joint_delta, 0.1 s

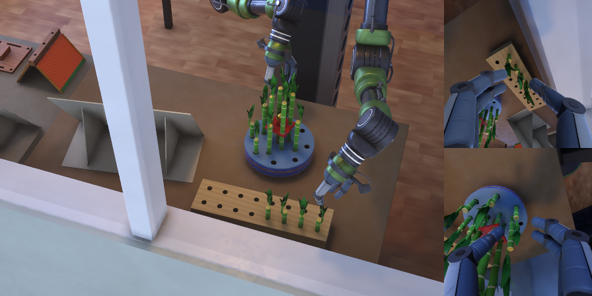R joints -58 -10 130 -38 -99 -110, 313 36 208, 6 17 -98, -93 37 1, 41, tips 0 -29 146, 12 28 147, -12 28 147. L joints 15 33 80 35 -81 144, 702 298 260, 4 -17 -98, 87 -47 12, 34, tips 0 26 145, 12 -24 146, -12 -25 147. Torso joints 682. Base. Camera 1700 464 1602, -59 -27 -76, -39 92 -2

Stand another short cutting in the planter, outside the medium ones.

R541517561485440454501t500499500i500500500m500500500 L501534406487490472499t500500500i500500500m500500500 B500500500
